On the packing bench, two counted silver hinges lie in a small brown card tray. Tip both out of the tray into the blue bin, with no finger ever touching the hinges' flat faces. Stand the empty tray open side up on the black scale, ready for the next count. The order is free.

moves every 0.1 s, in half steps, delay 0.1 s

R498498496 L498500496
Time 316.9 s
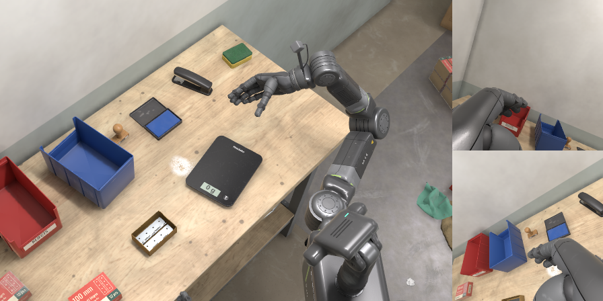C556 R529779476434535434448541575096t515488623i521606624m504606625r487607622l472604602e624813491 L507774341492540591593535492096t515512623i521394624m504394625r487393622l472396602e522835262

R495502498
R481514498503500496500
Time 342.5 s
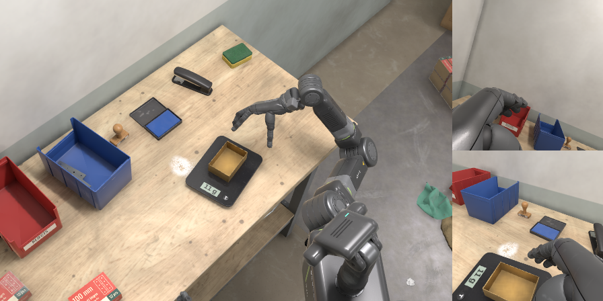C556 R539829486474584453412499547096t515488623i521605624m504606625r487607622l472604602e624847485 L507774341492540591593535492096t515512623i521394624m504394625r487393622l472396602e522835261

done
